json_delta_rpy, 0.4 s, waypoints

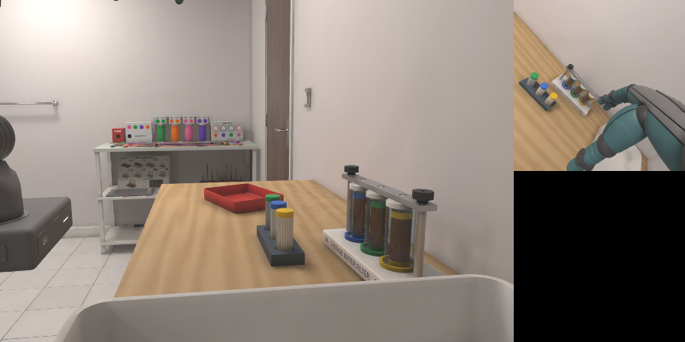R 397 -160 501, 0 0 -100, 100 0 0, 81, tips 13 -10 103, 20 89 104, 5 90 105. Base. Camera 438 -890 328, 18 97 -16, 98 -19 0

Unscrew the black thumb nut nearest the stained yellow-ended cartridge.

{"arm": {"position": {"x": 2.0, "y": 2.2, "z": 0.2}, "rotation": {"roll": -0.1, "pitch": 0.1, "yaw": 0.0}}, "base": {"forward": 80.5, "left": 61.5, "turn_left": 0.0}}
